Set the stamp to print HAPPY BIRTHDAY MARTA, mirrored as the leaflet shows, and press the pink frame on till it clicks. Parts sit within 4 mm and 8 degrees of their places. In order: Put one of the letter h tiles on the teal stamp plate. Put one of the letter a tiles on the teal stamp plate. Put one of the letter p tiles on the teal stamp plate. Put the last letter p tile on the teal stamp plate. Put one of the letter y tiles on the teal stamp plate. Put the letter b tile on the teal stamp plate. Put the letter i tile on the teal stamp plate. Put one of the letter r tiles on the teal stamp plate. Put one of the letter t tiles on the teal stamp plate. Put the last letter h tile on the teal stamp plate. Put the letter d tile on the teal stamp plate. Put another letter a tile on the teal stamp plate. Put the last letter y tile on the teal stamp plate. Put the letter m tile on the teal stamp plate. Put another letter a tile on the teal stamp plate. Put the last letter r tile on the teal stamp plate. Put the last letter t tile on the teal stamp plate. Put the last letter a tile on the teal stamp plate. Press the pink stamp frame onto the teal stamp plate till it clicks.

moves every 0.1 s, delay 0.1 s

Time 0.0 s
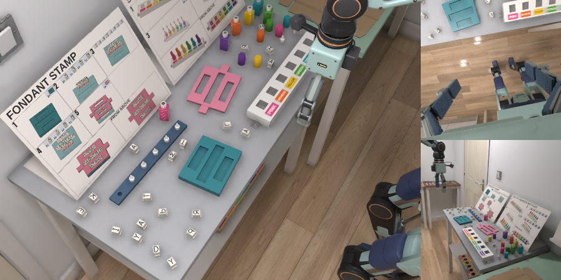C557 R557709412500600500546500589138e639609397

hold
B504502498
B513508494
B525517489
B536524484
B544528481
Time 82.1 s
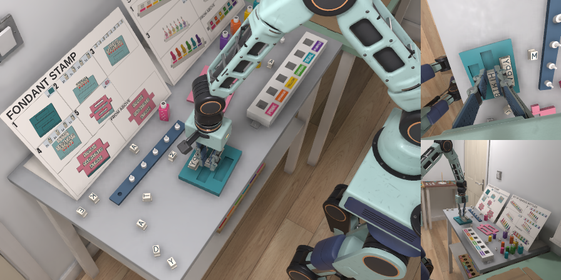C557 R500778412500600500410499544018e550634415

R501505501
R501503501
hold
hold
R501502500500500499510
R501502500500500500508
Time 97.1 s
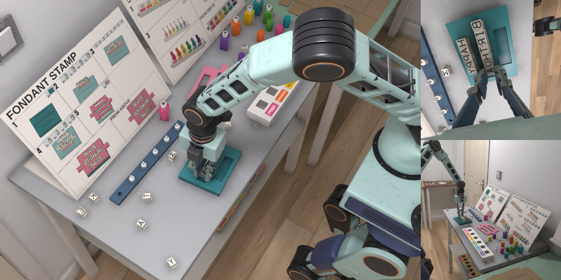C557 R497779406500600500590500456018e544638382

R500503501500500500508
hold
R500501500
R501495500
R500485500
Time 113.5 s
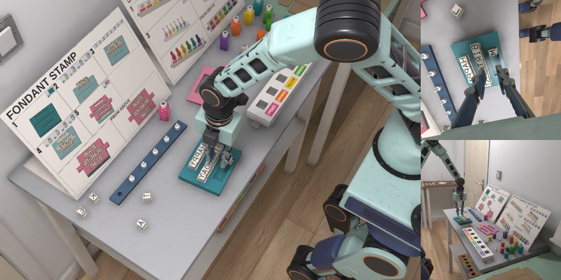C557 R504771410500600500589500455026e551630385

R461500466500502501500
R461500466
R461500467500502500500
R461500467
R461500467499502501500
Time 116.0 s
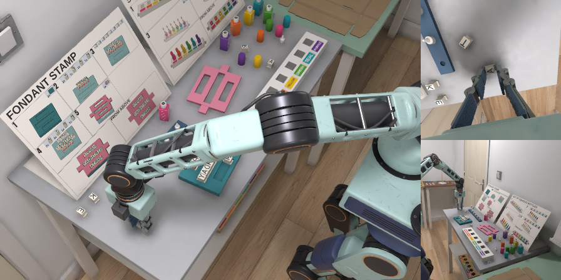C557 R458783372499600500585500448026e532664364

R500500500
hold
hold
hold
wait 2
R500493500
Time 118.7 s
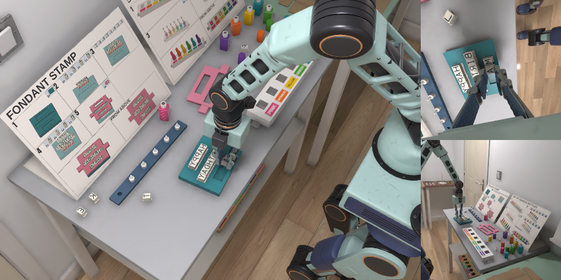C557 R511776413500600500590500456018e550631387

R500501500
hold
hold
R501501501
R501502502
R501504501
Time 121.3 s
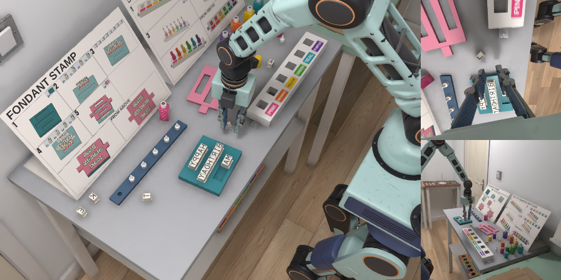C557 R516771441500600499594500467026e553629402

R508500551500494500500
R508499552500494500500
R508500552501493500500
R508500551501493500500
R508500551501494500500
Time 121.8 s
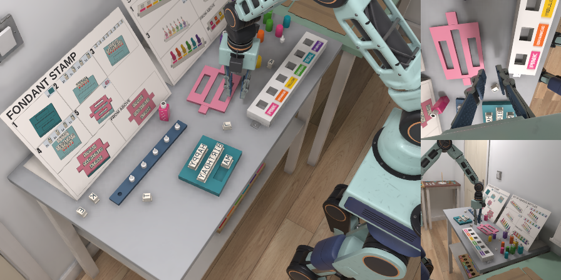C557 R520771469500600499598500479026e552633419

R508499551501494500500
R508499551501493500500
R508500551501493500500
R508500551501494501500
R508500550500494501500
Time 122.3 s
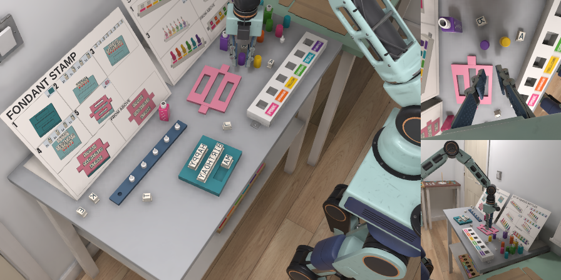C557 R525771497500600499600500492026e554641436

R508501546500494500500
R507503542501495500500
R504506531501496500500
R502508518
R501507508501499501500
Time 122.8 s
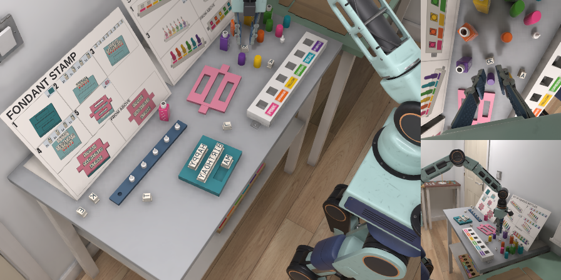C557 R528773518500600499600500501026e556652451

R500504502
R501501500501500500500
R500500500
hold
hold
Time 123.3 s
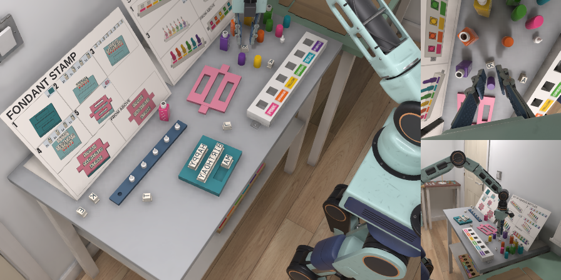C557 R529774520500600500600500501026e557654452

hold
R500503500
R500509500
R500515500
R500517500
R500517500
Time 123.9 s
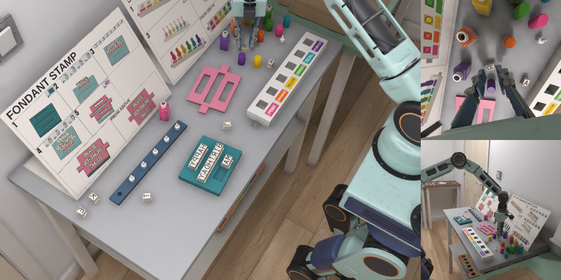C557 R529779520500600500600500501026e556656453

R500512500
R500506500
R500502500
hold
R500500500500500500486
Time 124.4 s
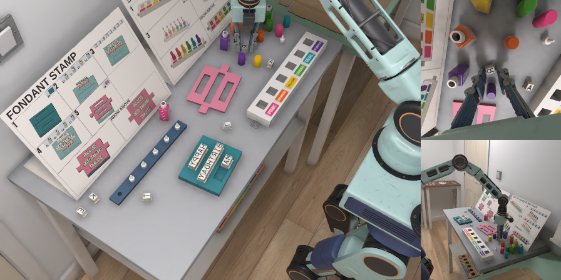C557 R529783520500600500600500501026e555659454

hold
hold
hold
hold
hold
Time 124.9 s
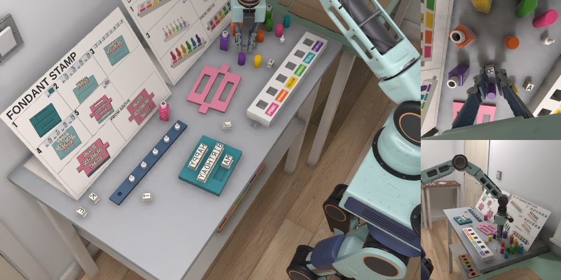C557 R529783520500600500600500501018e555659454

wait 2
R500491500
R501482500
R501474500
R500473498
R498475487500501500500
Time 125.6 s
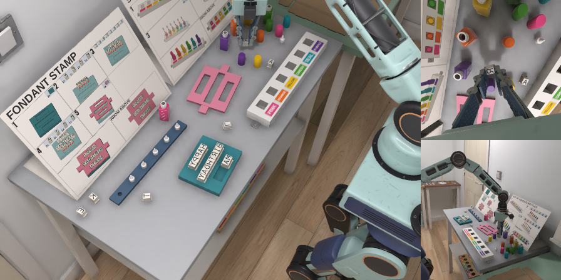C557 R529775520500600500600500501018e556655453

R495481474500503500500e496478478
R493490461500505500500
R492497453499506499500
R491500449499506499500
R491500449499506500500
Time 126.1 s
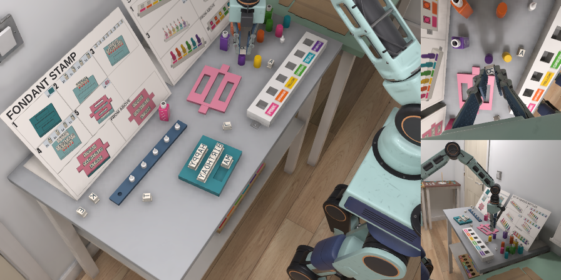C557 R525768501500600500600500494018e555643440

R491501449499506500500
R492501449499507500500
R491501449499507500500
R491500449499506500500
R491500448499506499500
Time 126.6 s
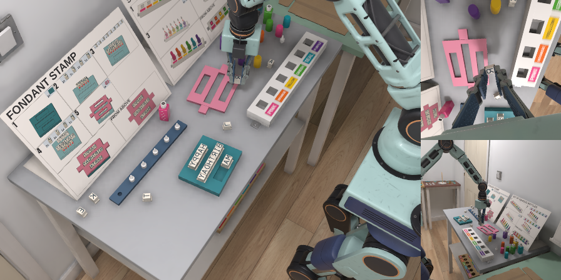C557 R520768473499600500598501481018e554634424

R491500448500506499500
R491501449500506500500
R492501449499506500500
R491500450499506500500
R491500448499507500500
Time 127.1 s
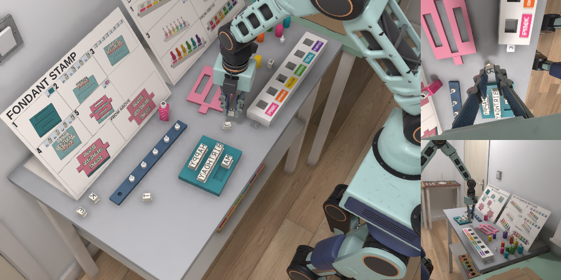C557 R516768445500600500595500470018e553629407

R491500448499507500500
R491500448499506500500
R492501450499506500500
R492502454499506500500
R495509467
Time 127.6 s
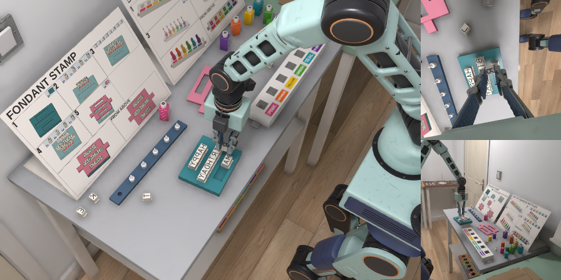C557 R510768415500600500590500457018e555627388

R497516481500502500500
R498517493
R499514498
R500510500
R500506500
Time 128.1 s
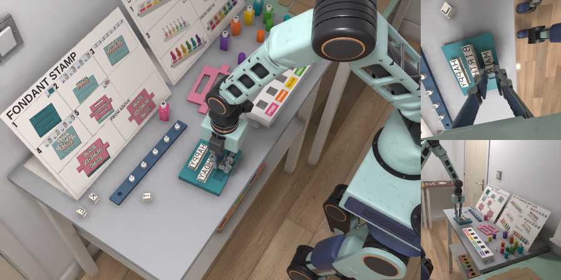C557 R509776410500600500590500456018e551631386

R500503500
hold
hold
R501501501
R502503502
R501504502
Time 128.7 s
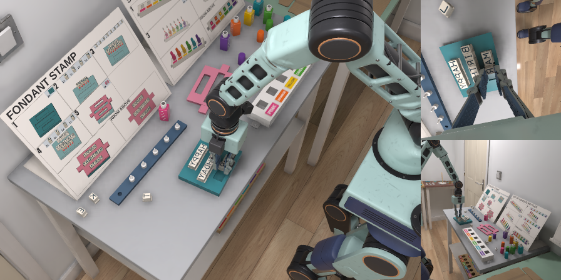C557 R509777410499600500590500456018e549631386

R500505501
R500506501
R500506501
hold
hold
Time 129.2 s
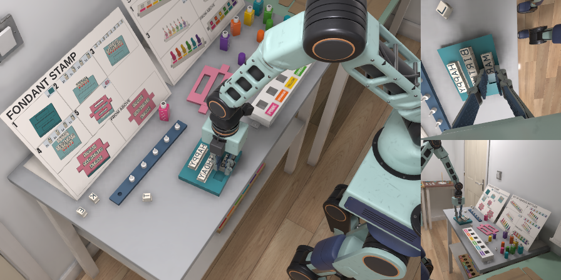C557 R510780411500600500590500456018e548633387

R500502500500500500510
R500502500500500500508
hold
hold
R501495500
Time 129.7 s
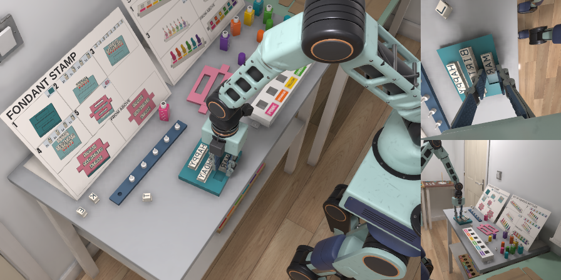C557 R510780411500600500590500456026e547633387

R501486500
R494480497500498500500
R481480492500494500500
R468486486500490499500e497505485
R458494482500487499500
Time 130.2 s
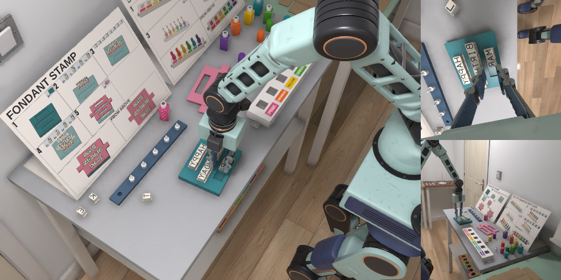C557 R506773409499600500591500460026e551630385

R452498479500486500500
R450500479500485501500
R451500479500485501500
R451500480500485501500
R454501480500486501500
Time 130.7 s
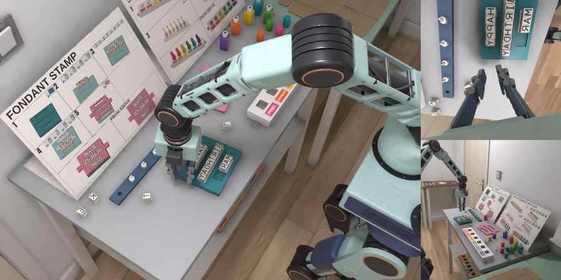C557 R481771399501600500599499485026e542641379

R459503482500488501500
R469506487500491501500
R481509492500494501500
R491508496
R497504499
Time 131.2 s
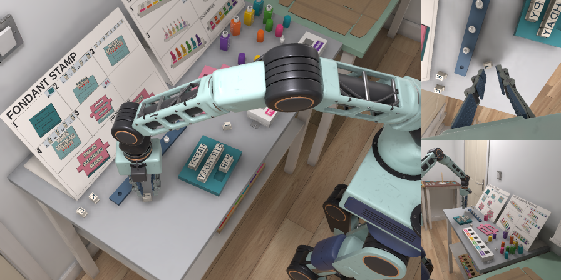C557 R462774390501600500600499505026e533654378

hold
hold
hold
R500506501500499500500
R500513501
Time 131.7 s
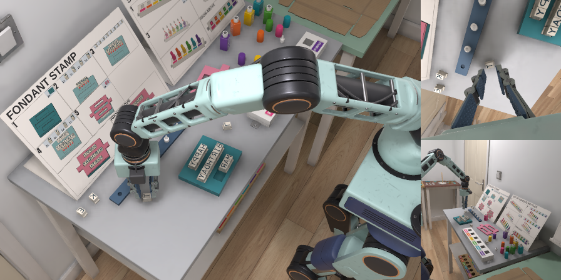C557 R461775390500600500600500505026e533654378

R500517501
R500516500
R500511500
R500506500
R500502500
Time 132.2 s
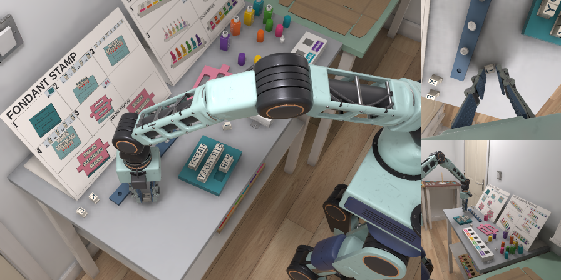C557 R461782391500600500600500506026e530659378

hold
R500500500500500500486
hold
hold
hold
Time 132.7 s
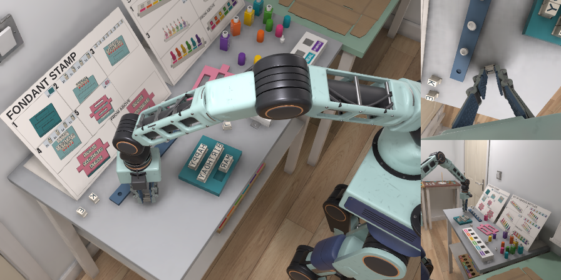C557 R461783391500600500600500506019e530659378

hold
hold
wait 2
R500494500
R501486500
R504475501500501500500
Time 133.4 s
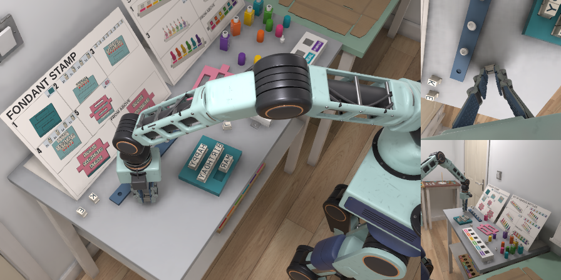C557 R461782391500600500600500506018e530658378

R510470503500503500500
R525476509500508500500
R539487514500512499500
R546494516499514499500
R547497517500515499500
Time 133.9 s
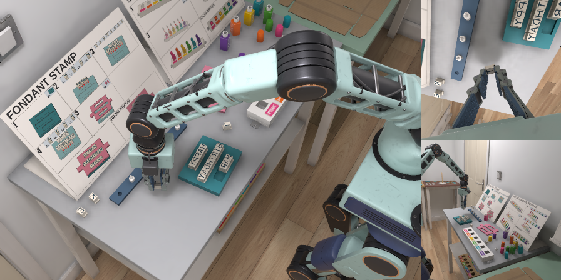C557 R471770394499600500600501495018e539645378

R548499518500516499500
R547499517500515499500
R546500516500515499500
R543502515500514499500
R533508512500510499500
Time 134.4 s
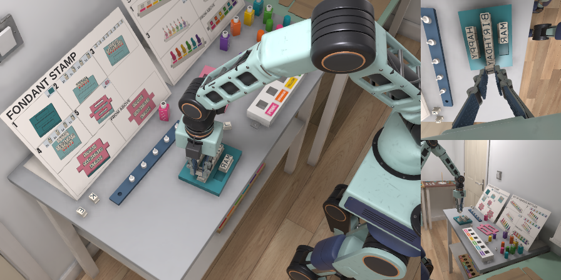C557 R497769403499600500594501467018e551631381

R522513508500506499500
R511516504500504499500
R503515501
R499510500
R499506500
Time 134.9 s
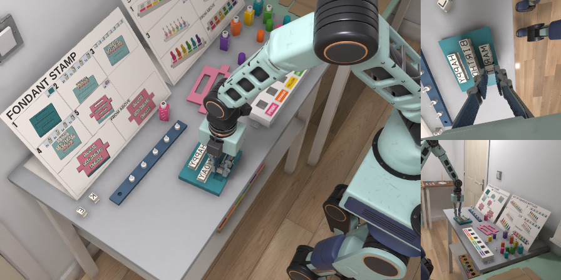C557 R508775407500600500590500456018e550631384

hold
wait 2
R500500500
R500501500
R500503501
R500505501
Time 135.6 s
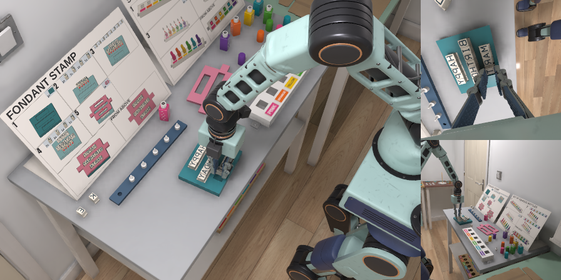C557 R508777407500600500590500456018e549632384

R500506501
R500506501
R500504500
hold
hold
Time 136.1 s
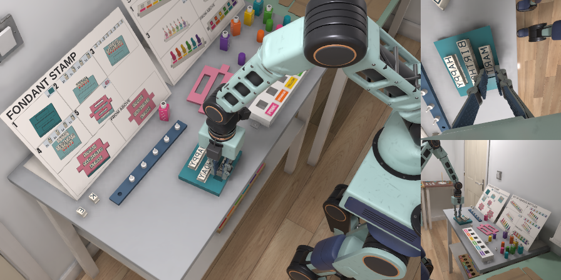C557 R508779407500600500590500456018e548633385

R500501500500500500510
R500501500500500500508
hold
hold
R500495500
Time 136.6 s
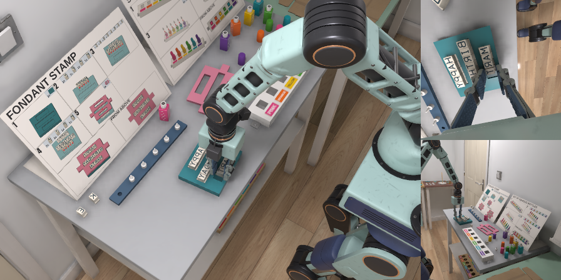C557 R508780407500600500590500456026e547634385

R500486500
R503480506500497500500
R507480517500492500500
R512486531500487500500
R516493542500482500500
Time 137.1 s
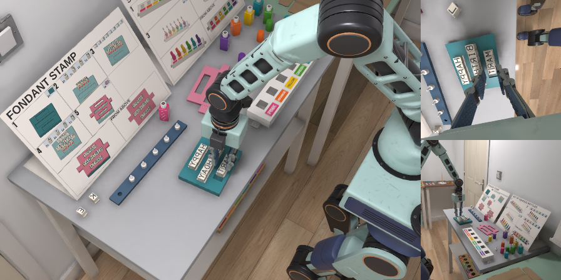C557 R510772412499600500593500463026e552629386

R518498547500480500500
R519500548501479500500
R519500548501479500500
R518499548500479500500
R518500548500479500500
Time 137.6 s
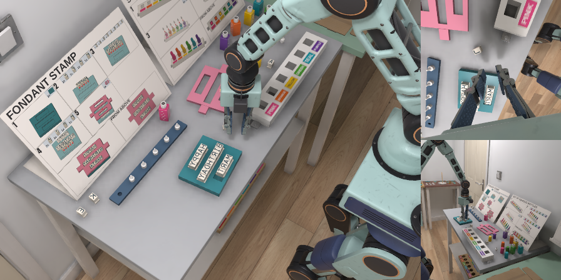C557 R520771438499600500600501501026e556626405

R518500547501479499500
R519500548501479500500
R519499549501479500500
R519499549501479500500
R518500547500479500500
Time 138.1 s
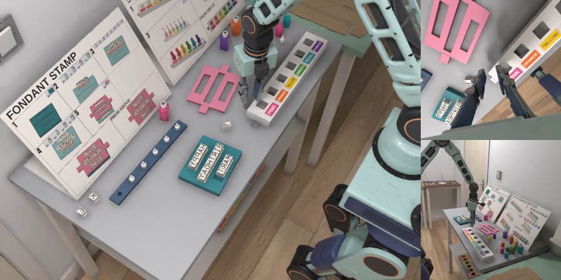C557 R530770464500600500592501540026e562627423

R518500547500479500500
R519500548501479500500
R519500548501479500500
R518499547501480500500
R518501545501481500500
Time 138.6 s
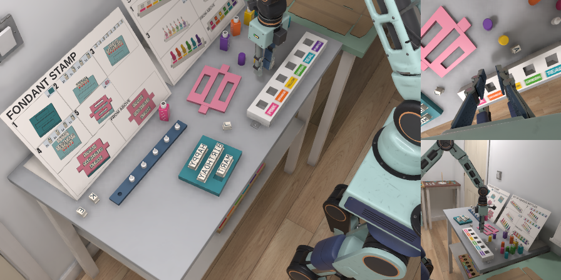C557 R540770490500600499568501573026e569632440

R515503539501483500500
R510506528500488500500
R507509517500493500500
R503508507501497500500
R501503502
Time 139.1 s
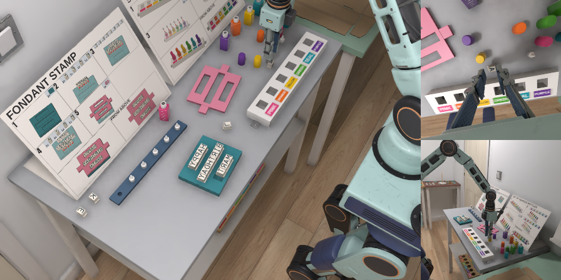C557 R547773506500600499549501587026e575639452

hold
hold
R499501500
R499503500
R499509500
R500514500
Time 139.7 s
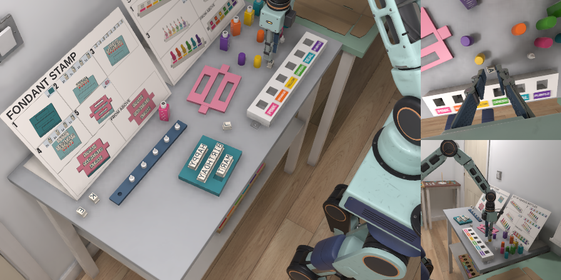C557 R547774506500600500549500587026e574639453

R500517500
R500517500
R500512500
R500506500
R500502500
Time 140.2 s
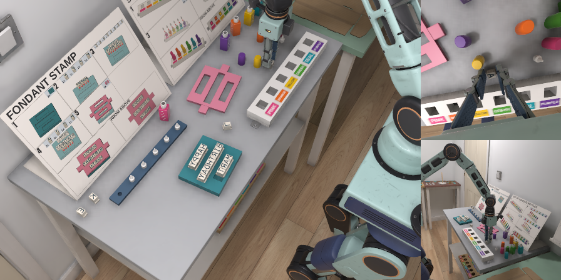C557 R547782506500600500549500587026e573644456

hold
R500500500500500500486
R500500500
hold
hold
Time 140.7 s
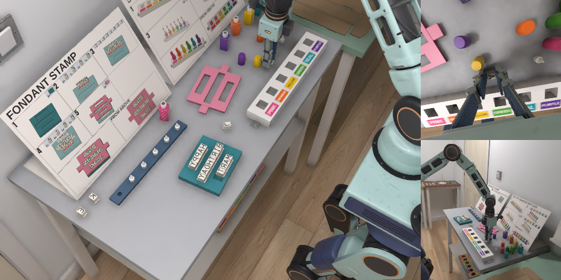C557 R547783506500600500549500587019e573644456

hold
hold
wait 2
R500491500
R500482500
R500475500e502486488
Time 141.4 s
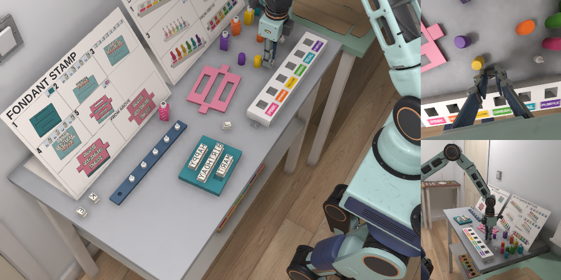C557 R546781506500600500549500587018e573643456

R499472498500499500500
R495475488500494500500
R491481475500489499500
R486491463500484499500
R483497456499480500500
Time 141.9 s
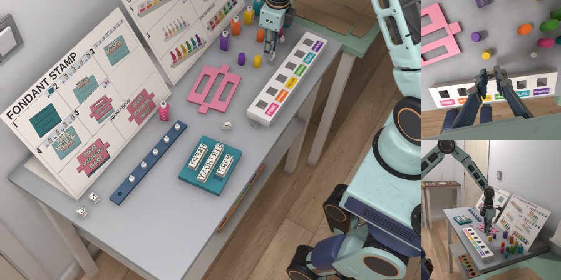C557 R544768501499600501542500591018e575634447

R481500452499478500500
R481500452500479500500
R481501452500479500500
R482501453499478499500
R482501452499478499500
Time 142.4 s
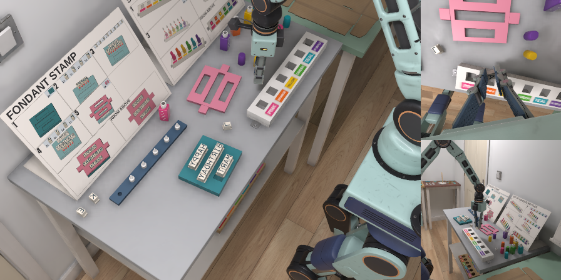C557 R534768475499600501503499600018e573628436

R482500453499479500500
R481500452499478500500
R481501452500478500500
R481501451500478500500
R481500452499479500500
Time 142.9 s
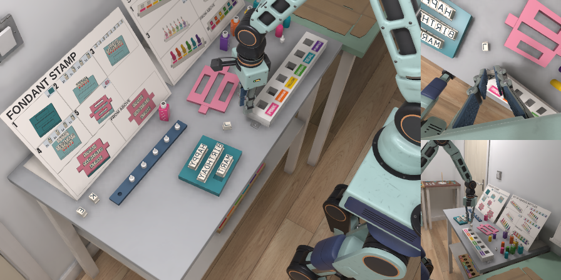C557 R524768449500600500462500592018e568625427

R481500453499479500500
R482500453500478500500
R481500451500478501500
R481501451499479501500
R481501453499479500500
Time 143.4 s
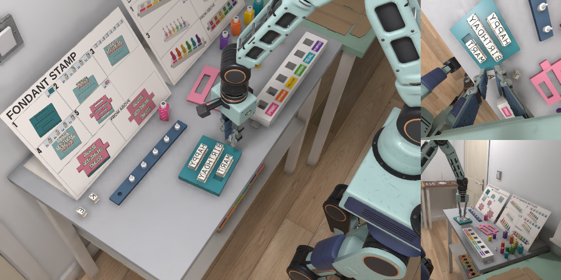C557 R514768423500600500428500569018e563625417

R483502456500480500500
R488508469500486500500
R493515483499492500500
R497517494
R499515499500499501500
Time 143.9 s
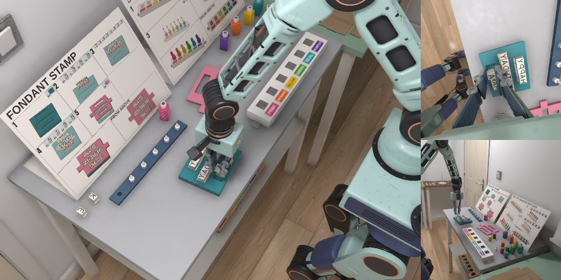C557 R506772403500600500411500545018e555629411

R500510500
R500506500
hold
hold
R500500500
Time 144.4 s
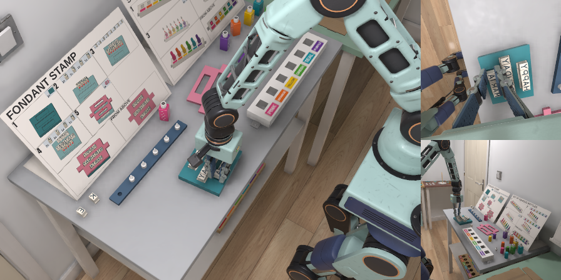C557 R506777403500600500410500544018e552631411

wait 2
R501501500
R501503500
R500504500
R500505500
R500505500
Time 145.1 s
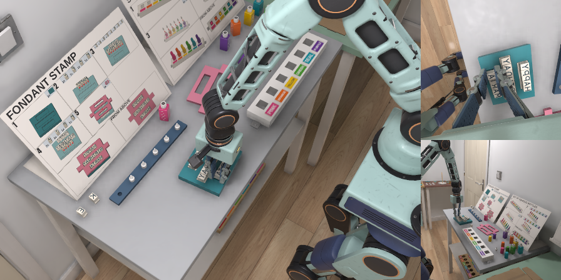C557 R506778403500600500410500544018e551632411

R500505499
R500504499
hold
hold
R500502500500500500510
